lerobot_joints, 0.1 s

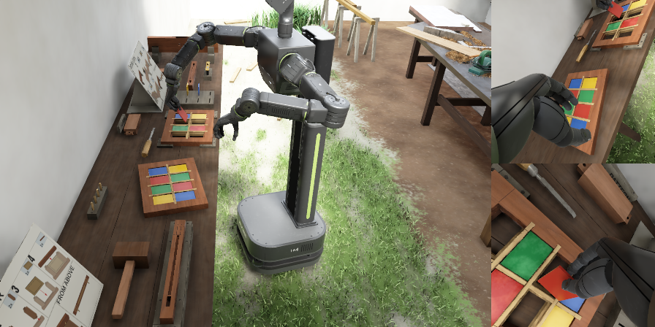R joints 88 47 -111 92 80 -69 64, 498 -247 100, -53 8 -85, 80 -29 -53, 0, tips 13 33 104, 17 46 105, 4 45 105, -10 43 102, -23 42 92. L joints 128 100 -122 120 -77 64 154, 397 357 267, 0 0 -100, -70 72 0, 39, tips 13 -14 105, 17 -65 106, 3 -65 105, -11 -66 102, -23 -68 92. Torso joints 737. Base. Camera 747 1710 1076, -25 -79 -55, -96 28 2
{"right_j1.pos": 87.7, "right_j2.pos": 47.0, "right_j3.pos": -111.2, "right_j4.pos": 91.6, "right_j5.pos": 80.3, "right_j6.pos": -69.2, "right_j7.pos": 64.5, "right_grip.pos": 0, "right_thumb_x.pos": 12.8, "right_thumb_y.pos": 32.8, "right_thumb_z.pos": 104.5, "right_index_x.pos": 17.5, "right_index_y.pos": 45.8, "right_index_z.pos": 105.4, "right_middle_x.pos": 3.8, "right_middle_y.pos": 44.9, "right_middle_z.pos": 105.3, "right_ring_x.pos": -10.2, "right_ring_y.pos": 43.3, "right_ring_z.pos": 101.8, "right_little_x.pos": -22.9, "right_little_y.pos": 41.9, "right_little_z.pos": 92.2, "left_j1.pos": 127.5, "left_j2.pos": 99.9, "left_j3.pos": -121.8, "left_j4.pos": 120.4, "left_j5.pos": -76.8, "left_j6.pos": 63.6, "left_j7.pos": 153.6, "left_grip.pos": 49, "left_thumb_x.pos": 12.9, "left_thumb_y.pos": -13.6, "left_thumb_z.pos": 104.8, "left_index_x.pos": 17.4, "left_index_y.pos": -65.5, "left_index_z.pos": 105.7, "left_middle_x.pos": 3.4, "left_middle_y.pos": -65.4, "left_middle_z.pos": 105.5, "left_ring_x.pos": -10.5, "left_ring_y.pos": -65.8, "left_ring_z.pos": 102.0, "left_little_x.pos": -22.7, "left_little_y.pos": -67.8, "left_little_z.pos": 92.1, "t1.pos": 736.7, "forward.pos": 0.0, "left.pos": 0.0, "turn_left.pos": 0.0}

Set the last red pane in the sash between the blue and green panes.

{"right_j1.pos": 87.1, "right_j2.pos": 46.8, "right_j3.pos": -111.0, "right_j4.pos": 91.2, "right_j5.pos": 79.8, "right_j6.pos": -69.1, "right_j7.pos": 64.4, "right_grip.pos": 0, "right_thumb_x.pos": 12.1, "right_thumb_y.pos": 41.9, "right_thumb_z.pos": 101.5, "right_index_x.pos": 16.9, "right_index_y.pos": 40.5, "right_index_z.pos": 103.4, "right_middle_x.pos": 3.9, "right_middle_y.pos": 42.9, "right_middle_z.pos": 104.5, "right_ring_x.pos": -10.0, "right_ring_y.pos": 42.0, "right_ring_z.pos": 101.4, "right_little_x.pos": -22.9, "right_little_y.pos": 41.8, "right_little_z.pos": 92.2, "left_j1.pos": 127.5, "left_j2.pos": 99.8, "left_j3.pos": -121.9, "left_j4.pos": 120.3, "left_j5.pos": -76.7, "left_j6.pos": 63.5, "left_j7.pos": 153.5, "left_grip.pos": 49, "left_thumb_x.pos": 13.0, "left_thumb_y.pos": -13.5, "left_thumb_z.pos": 104.8, "left_index_x.pos": 17.3, "left_index_y.pos": -65.5, "left_index_z.pos": 105.7, "left_middle_x.pos": 3.5, "left_middle_y.pos": -65.2, "left_middle_z.pos": 105.4, "left_ring_x.pos": -10.5, "left_ring_y.pos": -65.7, "left_ring_z.pos": 102.0, "left_little_x.pos": -22.6, "left_little_y.pos": -68.0, "left_little_z.pos": 92.1, "t1.pos": 737.3, "forward.pos": 0.0, "left.pos": -0.1, "turn_left.pos": 0.0}
